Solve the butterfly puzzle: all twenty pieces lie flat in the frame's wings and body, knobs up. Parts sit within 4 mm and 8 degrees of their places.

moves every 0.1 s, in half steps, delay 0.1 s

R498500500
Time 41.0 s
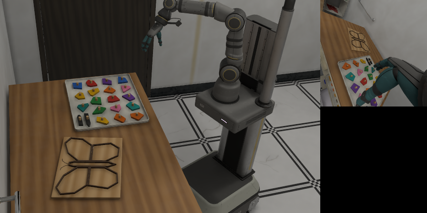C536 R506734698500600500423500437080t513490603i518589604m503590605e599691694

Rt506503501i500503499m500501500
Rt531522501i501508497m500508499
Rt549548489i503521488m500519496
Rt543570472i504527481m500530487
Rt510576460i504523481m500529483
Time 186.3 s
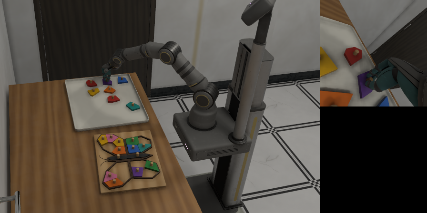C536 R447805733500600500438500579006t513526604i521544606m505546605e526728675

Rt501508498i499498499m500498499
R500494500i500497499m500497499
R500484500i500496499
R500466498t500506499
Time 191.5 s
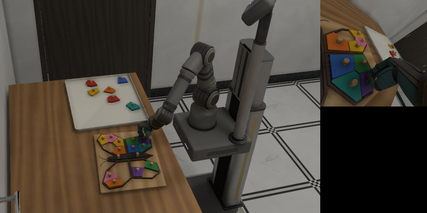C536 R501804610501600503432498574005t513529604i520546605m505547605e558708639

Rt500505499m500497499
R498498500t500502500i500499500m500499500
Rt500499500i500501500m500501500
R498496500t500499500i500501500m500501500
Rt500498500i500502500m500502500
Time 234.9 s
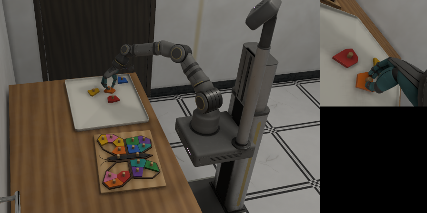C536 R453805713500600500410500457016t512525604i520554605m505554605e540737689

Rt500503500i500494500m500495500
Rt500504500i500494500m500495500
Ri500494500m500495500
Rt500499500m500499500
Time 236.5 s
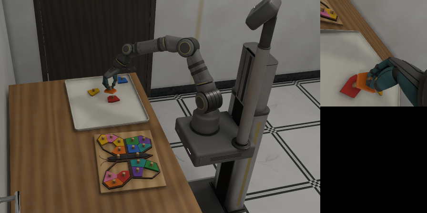C536 R456793690499600500409500459005t513529604i520546606m506547605e548720677

R524500328498506498500
R524500330
R524500330500506498500
R524500330500504500500
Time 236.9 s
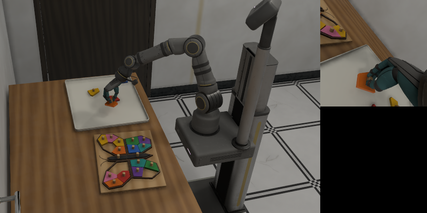C536 R460793658500600500407500463005t513529604i520546606m506547605e553711661

R524500330500506500500
R524500330
R524500330498504500500
R522500330500504500500
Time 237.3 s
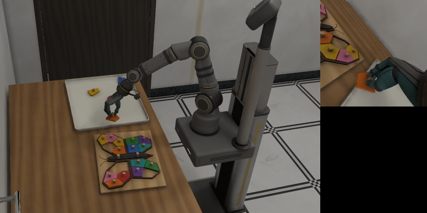C536 R464793634500600500406500465005t513529604i520546606m506547605e556708652

R522500328498506500500
R522500326498506500500
R524500326498506500500
R524500328500506500500
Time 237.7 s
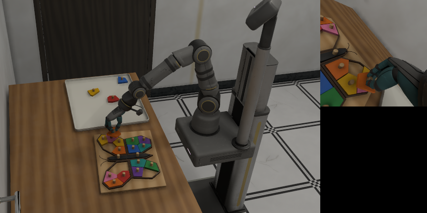C536 R467793606500600500405500468005t513529604i520546606m506547605e555708643

R522498334
R522498344500506502500e463524440
R518502366
R515508394498504502500
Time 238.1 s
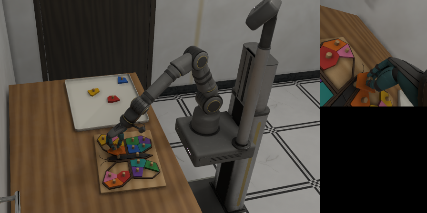C536 R471793578500600501405501470005t513529604i520546606m506547605e550711633

R509512428498502500500
R505516460
R502514484
hold
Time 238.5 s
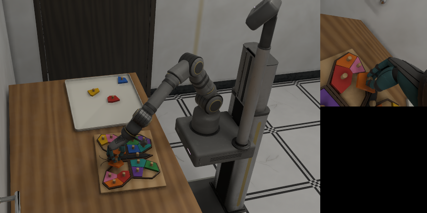C536 R473795563500600501404500472005t513529604i520546606m506547605e545715625

hold
R500500502
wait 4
R498498502
hold
hold
R500498502
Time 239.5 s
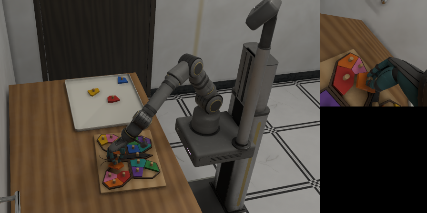C536 R473796562500600500404500472005t513529604i520546606m506547605e545715625

hold
Rt500507498m499496498
hold
R498506502500498502500
R496516502498496502500
R496528502496494502500
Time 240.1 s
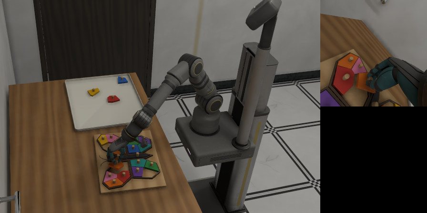C536 R473796563500600500404500472005t512529604i520546606m505546605e545715625

R496532502
R498530502
R500524500
R498518498
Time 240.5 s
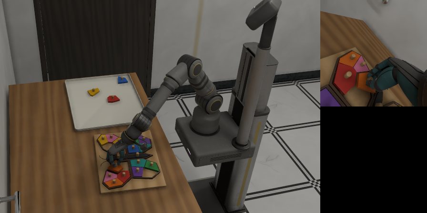C536 R473801563499600499405498470005t512529604i520546606m505546605e544716625

R496512494
R496508494
R496504496
hold
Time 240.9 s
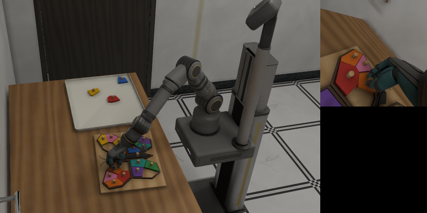C536 R472803562499600499405498470005t512529604i520546606m505546605e543717623

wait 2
Rt500503499i500498499m500499499
R500498500t500501500i500501500m500500501
Rt500499500m500501500
R500496500t500498500i500502500m500502500
Rt500498500i500502500m500502499
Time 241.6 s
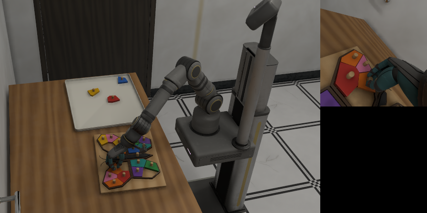C536 R472803561499600499405498470007t512527604i520547606m505548606e543717623

R498496502t500497500i500503500m500503500
R498488502t500492500i499511500m500509500
R500476504t501493500m500509500
R500456506t501496500
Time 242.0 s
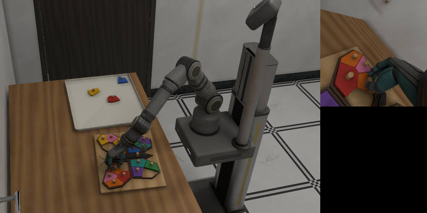C536 R472802561499600498405498470019t512522604i520554606m505553605e543717623

R500444514
R498448536
R497464562500502500500
R495482598500504500500i501500499
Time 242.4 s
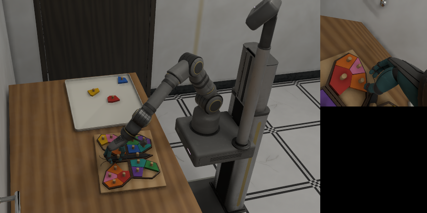C536 R472794565499600498405498470026t513520604i519559606m505558605e545715627

R496492626500508500500
R494496650500508500500
R494498662502510500500
R494500666502508498500
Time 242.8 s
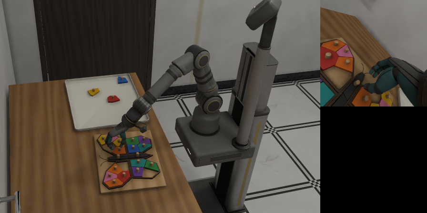C536 R472793585498600498404498473026t513520604i520559605m505558605e552710635

R494500668502508498500
R494500668500508498500
R494500670502510500500
R494500670502510500500
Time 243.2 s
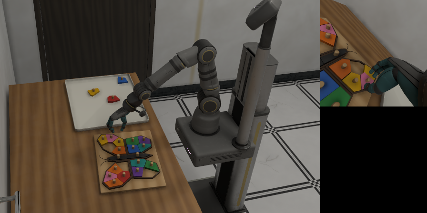C536 R471793613499600498403498478026t513520604i520559605m505558605e560707642

R494500670502508500500
R494498668500508498500
R494500668500508498500
R494500668500508500500
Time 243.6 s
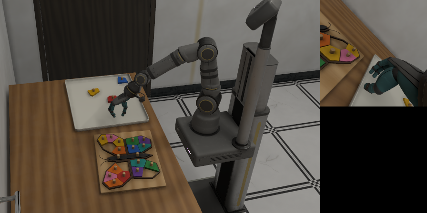C536 R470793641499600499401499483026t513520604i520559605m505558605e563706646

R494500670502508500500
R494500670502508500500
R494500668502508500500
R494500668502508500500
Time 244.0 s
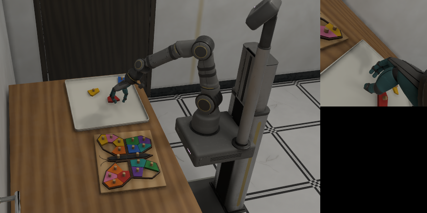C536 R469793669499600499401499488026t513520604i520559605m505558605e560707651

R494500668502508500500
R494500668502510500500
R494500668502510500500
R494500668502510500500e465544578
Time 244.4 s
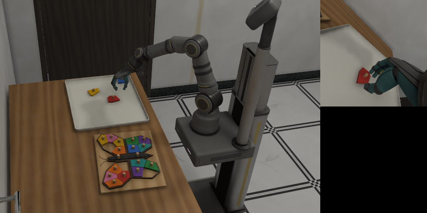C536 R468793700499600499400499493026t513520604i520559605m505558605e551712664

R496500666500508500500
R496500658500508500500
R496502646500508500500
R496506620502508500500
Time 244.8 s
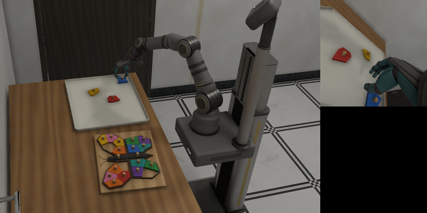C536 R467793724500600499400500497026t513520604i520559605m505558605e547719674

R497512592
R497526556
R498536530
R498540510
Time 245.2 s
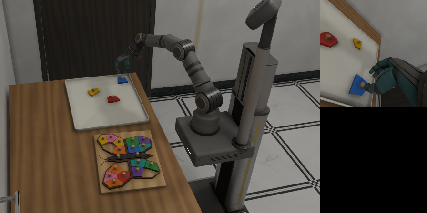C536 R467796739500600499400500500026t513520604i520559605m505558605e542730685

R498530502
R498520498
hold
hold
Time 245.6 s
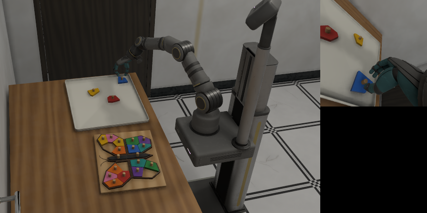C536 R467801739500600500400500500026t513520604i520559605m505558605e542731686

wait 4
R500498498
hold
hold
hold
R500516498500502500500t500503500i500498500m500498500
R502530498t500505500i500496500m500496500
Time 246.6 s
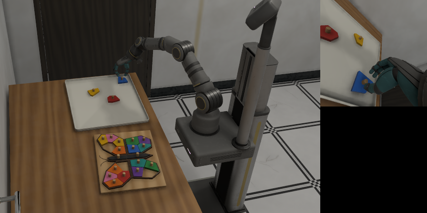C536 R467801739500600500400500500026t513520604i520559605m505558605e542731685

R502534498t500505500m500496500
R500524498t500504500i500496500m500496500
R500512498t500504500i500496500m500496500
Rt500504500i500496500m500496500
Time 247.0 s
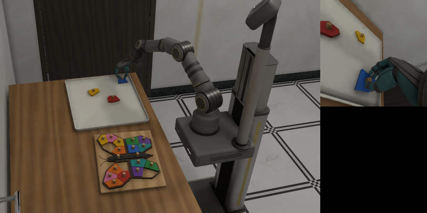C536 R467805739499600500400499501017t513525604i520555605m505554605e542732686

Rt500504500i500496500m500495500
Rt500504500i500496500m500495500
Rt500504500i500496500m500495500
Rt499500500i500496500m501500500
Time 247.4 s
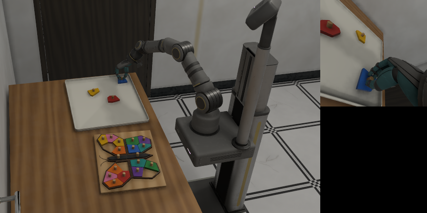C536 R467806739499600500400499501008t513529605i520550605m505549605e542732686

R500492500i500495500
R500482500t500505499i499500500m500498499
R500464498t501509497i499500499m499495498
R500442496500502498500t501508498
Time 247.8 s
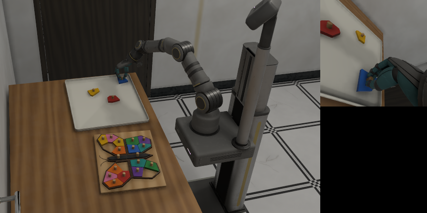C536 R467805739499600500400499501007t512528605i521547606m506549606e542732686

R500434484500510498500i499498499
R504438466500520498500t500505499
R507458438500536500500m500496499
R513476412500552500500
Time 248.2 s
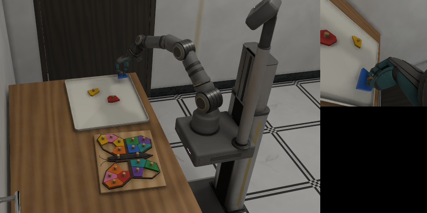C536 R467795736500600500400500508005t513530605i520549605m505548605e544724679

R517492390500566500500t500506498
R520498378502574498500t500507498i500497499m500496498
R520500376502576498500t500508498
R518498382500572500500
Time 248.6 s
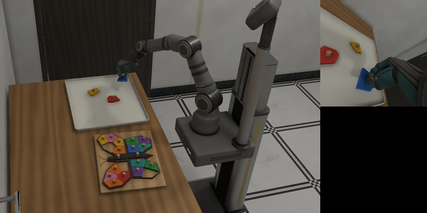C536 R470793718501600500410501543005t513530605i520548605m505548606e549712660

R515498388500566500500
R515498390500566500500i499497499m500495498e519486412
R514498386500570498500e519492422
R516496382502576500500
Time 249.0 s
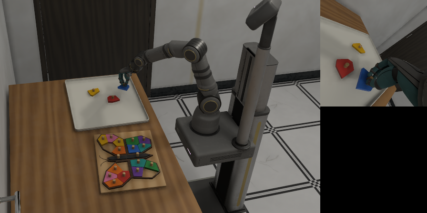C536 R473793699500600499433501574005t513531605i520548605m505548606e552709644

R518496376504580498500
R520496368504584498500
R520496364504586498500
R520498362502586498500
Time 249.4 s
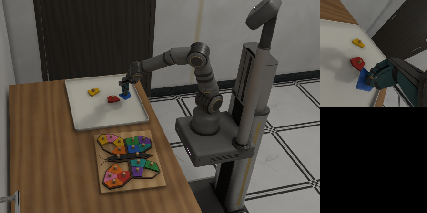C536 R477793678500600499472501596005t513531605i520548605m505548606e553710634

R520498362502586498500
R518500368502580498500
R516500384500570498500
R513504408500556496500
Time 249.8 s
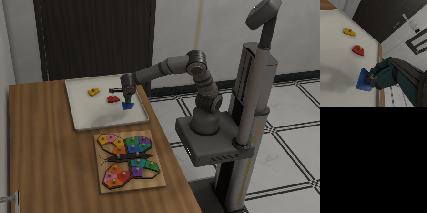C536 R480793659499600500514500599005t513530605i520548605m505548606e550713625

R509506438498538496500
R506506464500522496500
R502504484500510498500
hold
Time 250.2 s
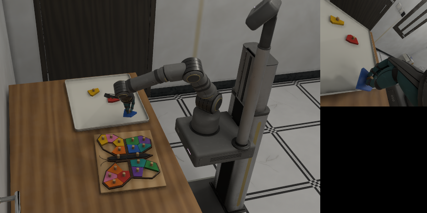C536 R482794646500600500540499592005t513530605i520548605m505548606e546718619

hold
hold
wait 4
B500501500
B500508500
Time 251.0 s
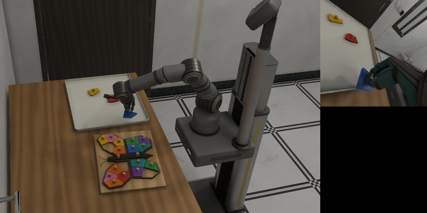C536 R482794646501600500541499591005t513530605i520548605m505548606e546718619

B500518500
R500498498 B500530500
B500541500
B500551500
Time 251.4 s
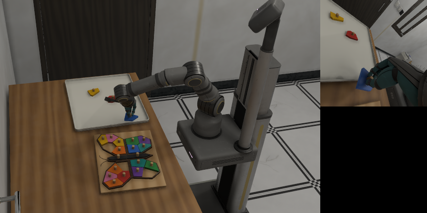C536 R485794636501600500541499591005t513530605i520548605m505548606e549718609

B500558500
B500565500
R500500500 B500570500
B500573499
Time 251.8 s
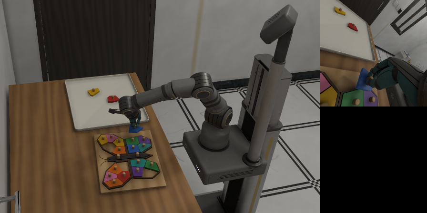C536 R491794615501600500541499591005t513530605i520548605m505548606e554718592

B500573499
B500572500
B500569500
B500565500
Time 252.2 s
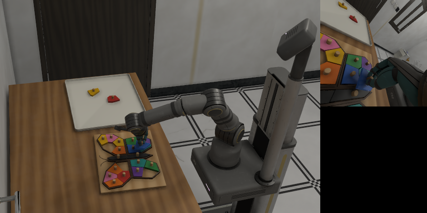C536 R500794584501600501541499591005t513530605i520548605m505548606e564718557

B500558500
B500550500
B500540500
B500530500
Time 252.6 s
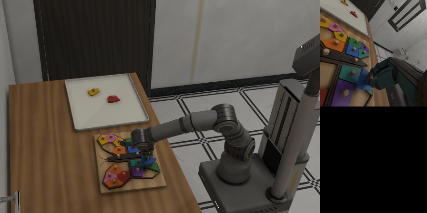C536 R506794566501600501541499591005t513530605i520548605m505548606e569718541

B500518500
hold
hold
hold
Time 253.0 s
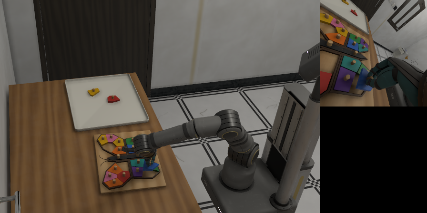C536 R507794560501600500541499591005t513530605i520548605m505548606e571718533

hold
R502510496
R502520494502500502500
R502530492
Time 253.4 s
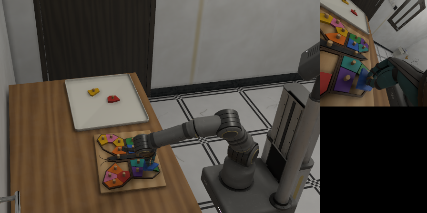C536 R507795560500600501541499591005t513530605i520548605m505548606e571718533

R500532494
R500532498
R500532502
R500528502
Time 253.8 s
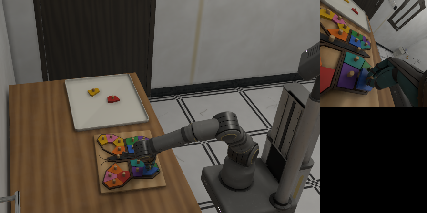C536 R508800559500600502541499591005t513530605i520548605m505548606e570720531

R500522502
R500516500
R500510500
hold
